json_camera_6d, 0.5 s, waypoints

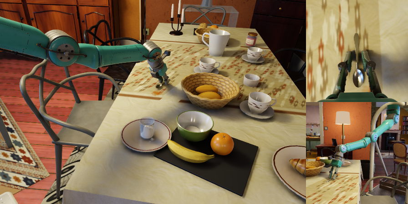R 57 -112 1243, 28 48 83, 83 32 -46, 24. Camera 595, 2 -84 -54
{"arm": {"position": [0.057, -0.112, 1.243], "rotation": [0.489, -0.815, 0.311, 0.827, 0.319, -0.463], "gripper": 0.024}}

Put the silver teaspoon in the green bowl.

{"arm": {"position": [0.056, -0.110, 1.244], "rotation": [0.493, -0.815, 0.305, 0.823, 0.322, -0.469], "gripper": 0.000}}
